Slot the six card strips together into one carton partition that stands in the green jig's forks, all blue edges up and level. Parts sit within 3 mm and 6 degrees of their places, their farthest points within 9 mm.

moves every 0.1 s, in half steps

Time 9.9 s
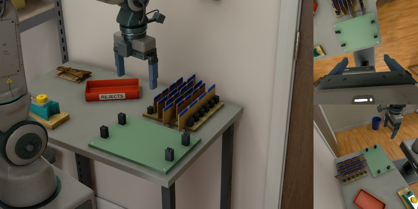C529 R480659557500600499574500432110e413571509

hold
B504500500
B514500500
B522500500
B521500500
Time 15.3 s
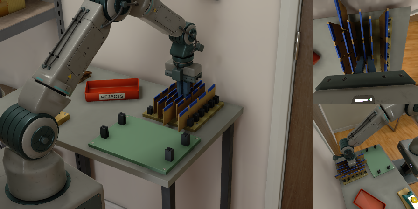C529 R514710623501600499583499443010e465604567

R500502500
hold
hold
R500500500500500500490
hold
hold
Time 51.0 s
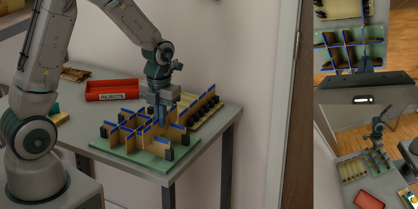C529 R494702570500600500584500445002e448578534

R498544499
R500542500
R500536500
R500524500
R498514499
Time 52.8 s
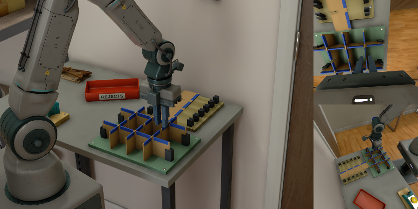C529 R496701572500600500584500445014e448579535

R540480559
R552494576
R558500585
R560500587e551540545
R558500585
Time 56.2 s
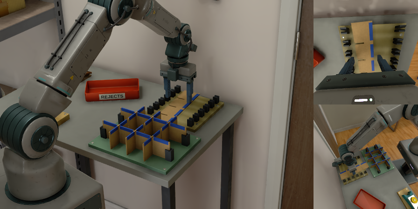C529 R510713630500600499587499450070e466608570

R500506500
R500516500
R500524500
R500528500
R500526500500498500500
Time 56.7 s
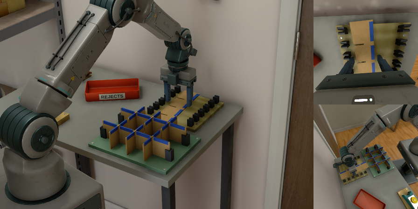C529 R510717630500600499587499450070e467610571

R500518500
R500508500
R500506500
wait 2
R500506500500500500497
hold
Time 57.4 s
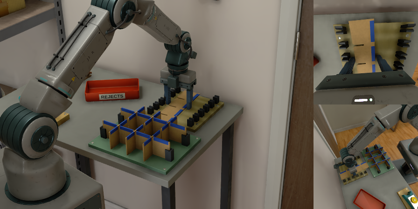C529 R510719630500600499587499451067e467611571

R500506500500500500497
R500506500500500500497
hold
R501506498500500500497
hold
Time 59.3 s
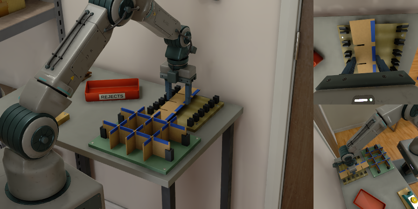C529 R509713630500600499587499451059e466608570

R500428500
R500430500
R500432500
R500446500
R500468500
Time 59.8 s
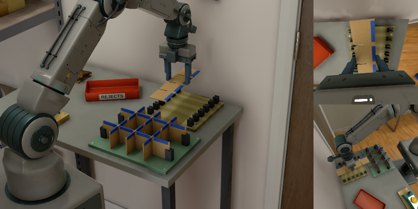C529 R509696630500600499587499450059e463601566

R500486500
hold
hold
hold
R499500494
R498500483
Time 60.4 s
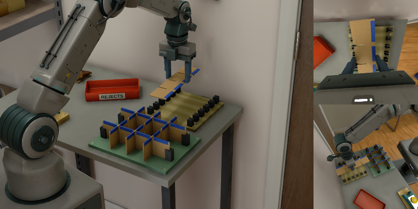C529 R509695629500600499587499450059e462600565

R494500462
R488500440500502500500
R484498422
R485498412500502500500
R485498412500502500500
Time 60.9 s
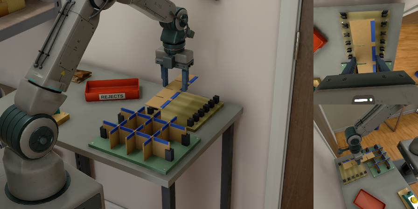C529 R506695613500600500586499449059e458591555

R483500411500502500500
R483500411500502500500
R483498411
R483498411500502500500
R483500411
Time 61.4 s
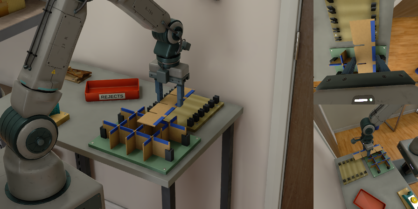C529 R501694588501600500585500448059e451582541

R485500412498502499500
R486502413497504500500
R486508421
R489514433500502500500
R491520455
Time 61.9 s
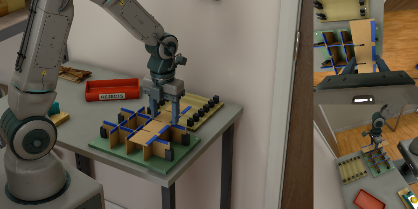C529 R497696567501600500584499446059e445577531

R496522479
R501516493
R500508497
hold
hold
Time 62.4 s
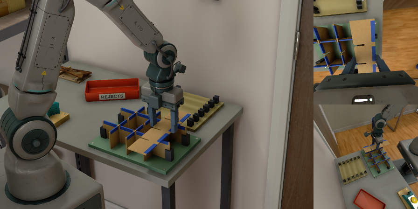C529 R496700564501600500584499446059e446577531

hold
R500502500
R500504500
R500510500
R500516500
R500520500
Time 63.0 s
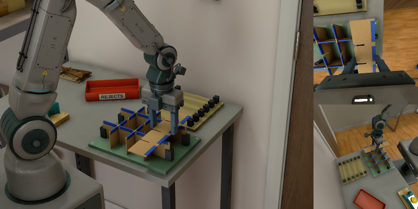C529 R496702564501600500584499446059e447578531

R500518500
R500512500
R500506500
hold
hold
hold
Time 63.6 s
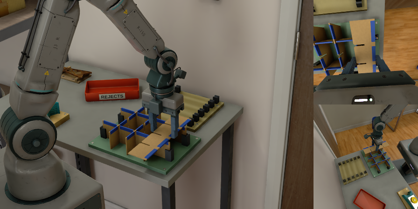C529 R497704564501600500584499446059e449578532

R498504499500500500511
hold
hold
R500500500
R500496500
R500490500
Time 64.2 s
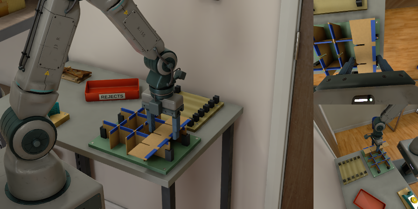C529 R496705564501600500584499446070e449579532

R500478500
R500466500
R500466500
R500474500
R502486501
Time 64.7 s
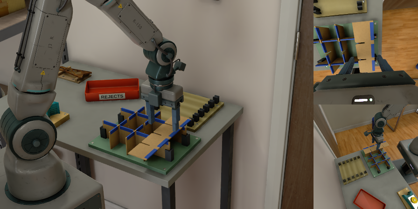C529 R496697564501600500584499446070e444576530

hold
hold
hold
R501500498504500505460
R505502496509500515460
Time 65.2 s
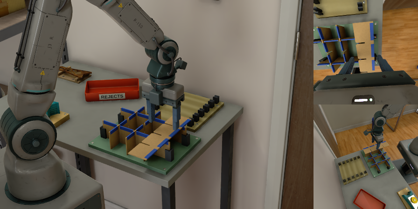C529 R497697564498600502584503446056e445576529

R515504494518500532460
R525504491527500546479
R531500489536502555500
R534498486540502559500
R537498485540500559500
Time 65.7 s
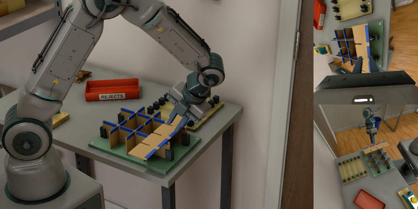C529 R504697561454584530570555454020e467586523

R537496485537500559500
R537494485536500558500
R535496484532500553500
R531504486522500537500
R521510493511500521500
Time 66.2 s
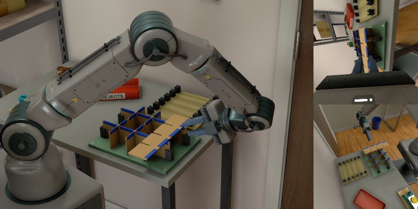C529 R514696557425545548537589474020e493610514

R502512504505500509500
R487516510
R484512511
R489506507
hold
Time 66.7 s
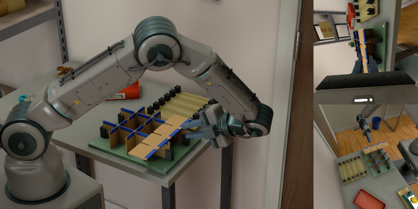C529 R511699559424543549535590476020e495613514

hold
hold
R496502505500498500500
R491506508
R479512514500496500500
R468516518
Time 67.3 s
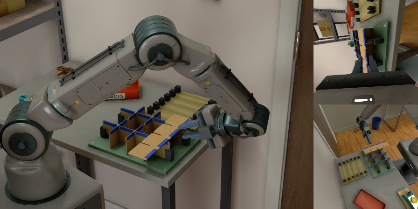C529 R508701561423543547536590477020e495613515

R462520523
R463520525
R470516520
R476512514
R485502509
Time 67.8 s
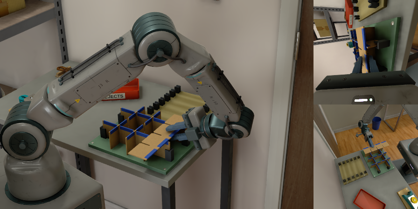C529 R500705566423543547536590476020e495612517

R494492505
R496484502
R496478502
R496482502
R499490502
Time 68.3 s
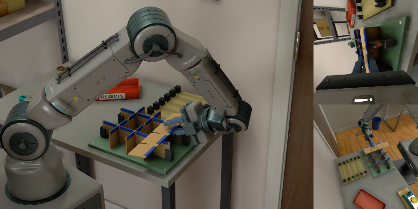C529 R499701567423543547536590476020e492609517

R500496500
R500498500
hold
hold
R500498500
R500494500
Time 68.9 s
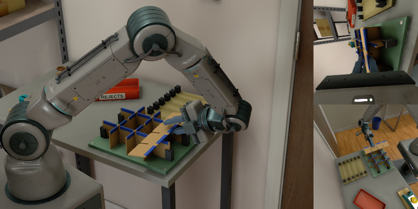C529 R499700567423543547536590476020e492608517

R500492500
R500494500
R500496500
hold
hold
hold
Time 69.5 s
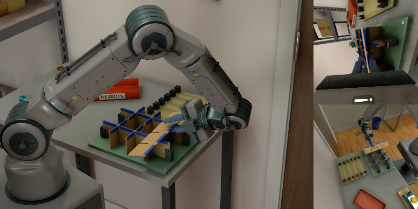C529 R499699567423543547536590476020e491608517

R500500500500500500480
hold
hold
hold
R500496500
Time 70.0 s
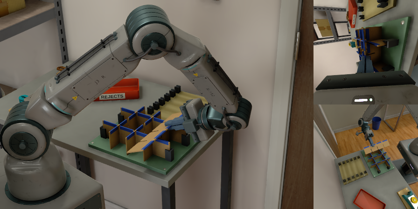C529 R499699567423543547536590476002e491608517

R500486500
R500468500
R500446500
R499438502500502500500
R499446502498506496500
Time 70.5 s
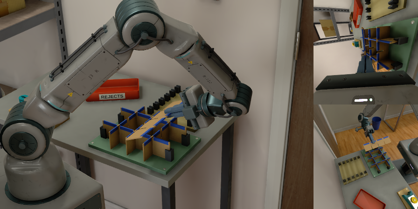C529 R499688567424543548536590476002e486602517

R498468506492518491500
R496490512483534482500
R493502515477546474500
R492506514471554472500
R492508514466558476500
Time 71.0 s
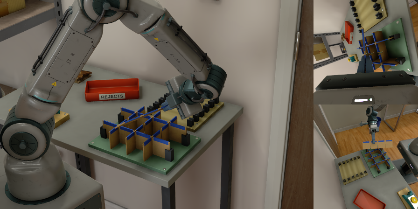C529 R497686571456567560537575444002e468586517

R493508512463558479500
R491506511461558482500
R489506507459558488500
R486506505458556493500
R486506505460556497500
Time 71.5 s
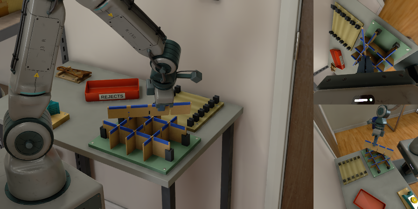C529 R494688573495590542504543410002e442574521

R485504506460556502500
R484502505461556505500e468498528
R484504505461554508500e482502537
R479510504463554512500
R483514502469548514500
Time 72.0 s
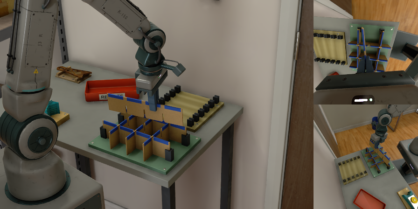C529 R490690574501600508456508411002e435574529

R490516500480532510500
R493516499489518507500
R496512499
hold
hold
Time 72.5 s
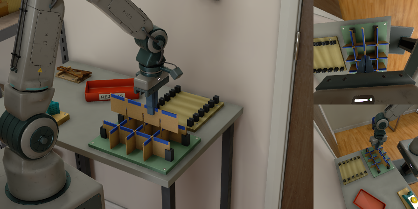C529 R488693574497600501445499416002e438575534

R500500500
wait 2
R500502500
R500508500
R498518499
R498528499
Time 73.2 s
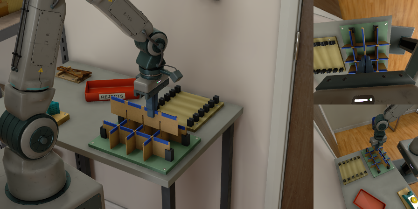C529 R488695574497600501445500416002e439576535

R500538500
R500542500
R500544500
R500542500
R500540500
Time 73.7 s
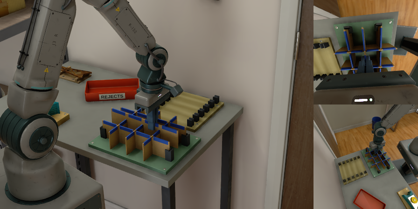C529 R488706574497600502446499416002e445579540

R500534500
R500524500
R498514499
R498514499
R498516499
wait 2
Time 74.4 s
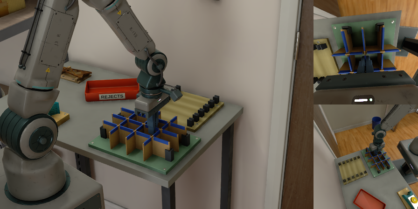C529 R488709574498600501445500416002e447581542

R498510499499500502528
R498504499
R498500499
R500488500
R500462500
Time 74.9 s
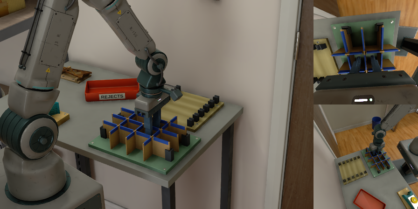C529 R488708573497600501445499416030e446581542

R500434500
R500420500
R500424500
R502448501
R500472500
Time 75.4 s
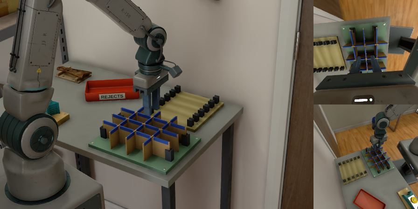C529 R488691574498600501445499416030e437575533

R502488501
hold
hold
hold
hold
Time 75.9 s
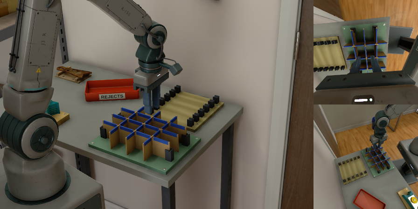C529 R488690574497600501445499416030e436575533

hold
hold
hold
hold
hold
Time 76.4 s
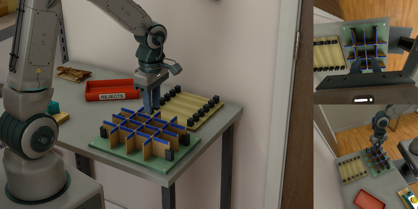C529 R488690574497600501445499416030e436575533

done
